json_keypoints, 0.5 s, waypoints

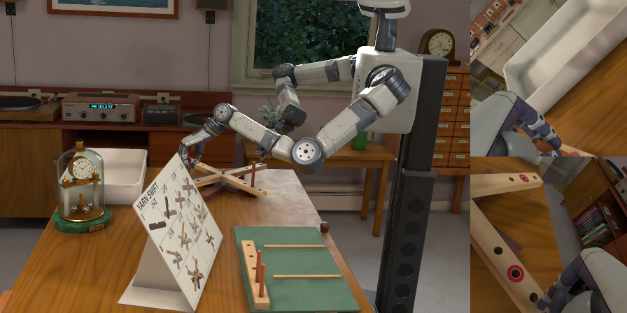R 441 -98 73, 0 0 -100, 90 -43 0, 0, tips 21 44 81, 17 48 125, 7 44 75, -10 40 66, -23 38 60. L 704 152 125, 6 4 -100, -100 0 -6, 1, tips 15 -39 124, 21 -53 126, 4 -57 125, -12 -50 122, -28 -52 109. Base. Camera 509 1983 747, 2 -95 -30, -100 -4 5
{"right": {"points": [440.9, -98.4, 193.3, 431.8, -94.0, 73.3, 449.8, -102.7, 73.3], "thumb": [21.0, 44.1, 80.5], "index": [17.1, 48.4, 124.7], "middle": [6.6, 43.9, 74.5], "ring": [-10.2, 40.1, 66.2], "little": [-22.6, 38.4, 59.5]}, "left": {"points": [696.2, 147.2, 245.0, 693.2, 151.6, 124.6, 714.6, 151.5, 126.0], "thumb": [15.2, -38.6, 124.3], "index": [21.1, -53.0, 125.5], "middle": [3.8, -57.0, 124.7], "ring": [-12.4, -49.6, 121.8], "little": [-28.1, -51.9, 108.8]}, "base": [0.0, 0.0, 0.000]}

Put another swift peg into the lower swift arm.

{"right": {"points": [440.7, -98.8, 192.8, 432.0, -94.1, 72.8, 450.0, -102.8, 72.8], "thumb": [20.5, 43.7, 80.3], "index": [16.3, 49.8, 125.2], "middle": [6.6, 43.9, 74.4], "ring": [-10.2, 40.1, 66.1], "little": [-22.3, 38.2, 60.2]}, "left": {"points": [696.9, 147.6, 245.0, 683.9, 152.0, 124.0, 724.9, 151.8, 126.6], "thumb": [15.2, -29.3, 124.3], "index": [21.1, -65.2, 125.5], "middle": [3.8, -66.4, 124.7], "ring": [-12.4, -61.9, 121.6], "little": [-28.0, -64.0, 108.8]}, "base": [0.0, -0.1, 0.000]}
